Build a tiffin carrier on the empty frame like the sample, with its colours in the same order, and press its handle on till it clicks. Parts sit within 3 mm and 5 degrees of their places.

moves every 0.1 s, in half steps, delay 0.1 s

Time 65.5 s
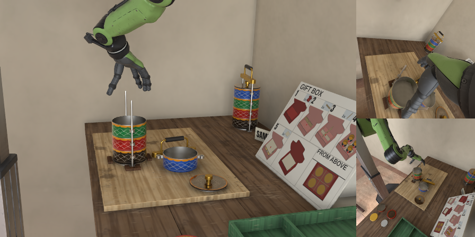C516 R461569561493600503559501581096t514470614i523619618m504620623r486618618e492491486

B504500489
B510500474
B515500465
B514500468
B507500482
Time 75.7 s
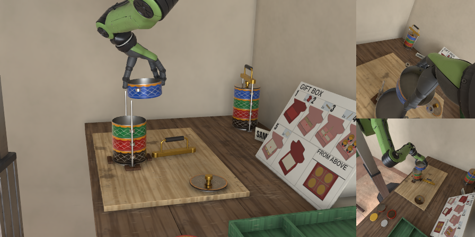C516 R471561564499599511581494559096t513485621i521605625m502603628r486601623e489497481

R452500491497462503500
R458508488495464504500
R466516487495466504500
R475524492497472505500
R485528495498480504500
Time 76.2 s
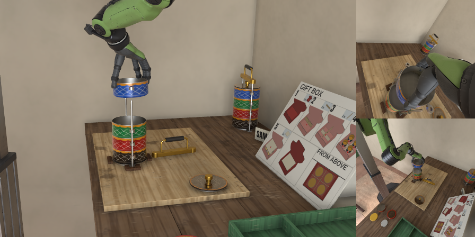C516 R462563562493600506558499581096t513485621i521605625m502603628r486601623e491491481

R495528497500492503500
R499522498500498503500
R500514500
hold
R498504501
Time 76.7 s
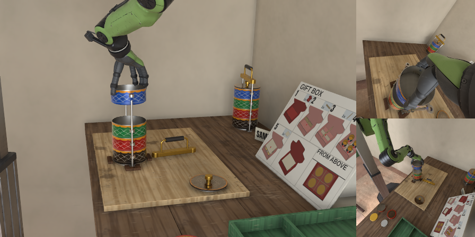C516 R461567561491599506555500584096t513485621i521605625m502603628r486601623e489494478

hold
hold
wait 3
R498500501
R497498500
R497500500500500500500
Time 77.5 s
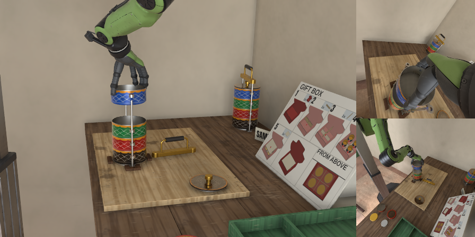C516 R461567561491599506555500584096t513485621i521605625m502603628r486601623e489493479

hold
hold
R498504501501500502500
R500506503501500504500
R500510503
R498512501501500502500
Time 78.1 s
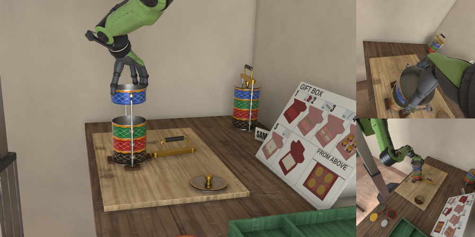C516 R461567561489599507555500584096t513485621i521605625m502603628r486601623e490493479

R498512501501500502500
R498514501501500502500
R498514501
R498514501
R498514501
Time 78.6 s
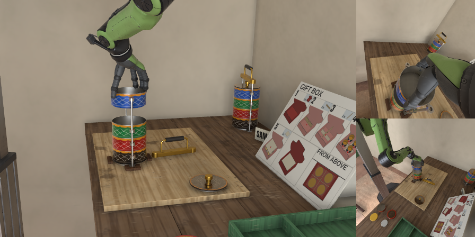C516 R461570561488599507555500584096t513485621i521605625m502603628r486601623e487496476

R497514500
hold
R498504501
hold
hold
R500524500501500502500
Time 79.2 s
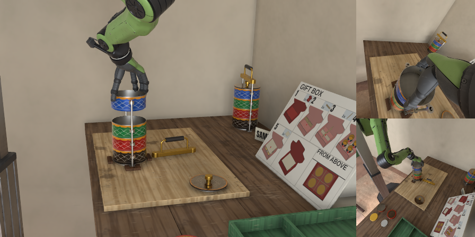C516 R461572561488599508555500584096t513485621i521605625m502603628r486601623e485499475

R500546500
R497548500
R497538503
R498530501
R498524501
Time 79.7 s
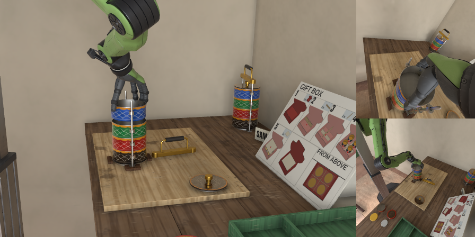C516 R461581561488599508555500584096t513485621i521605625m502603628r486601623e474510470

R500514500
hold
R499506498
hold
Rt498509502i500498501m500494501r501497501
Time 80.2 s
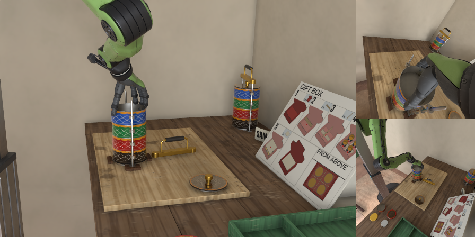C516 R461583562488599508555500584096t513484621i521605625m502603628r486601623e473511470

Rt498491496i501505498m500511497r499511497
Rt498489495i502505498
Rt498489495m501511497r498511497
Rt499492495i502505498m500507498r499508497
Rt499494496i500505498m500503500r500505499
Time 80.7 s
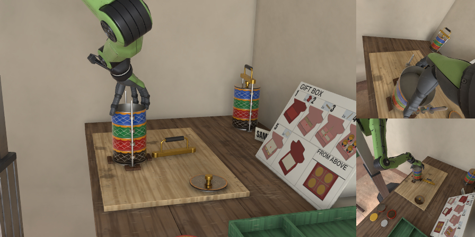C516 R461584562488599508555500584096t511472616i523608623m503616625r485614619e473511470

Rt500496498i499505498m500502500r500504499
Rt501498499i499505497m501502499r501502499
Ri499505497
Rt501497498m501502499r501501499
Rm501501499
hold
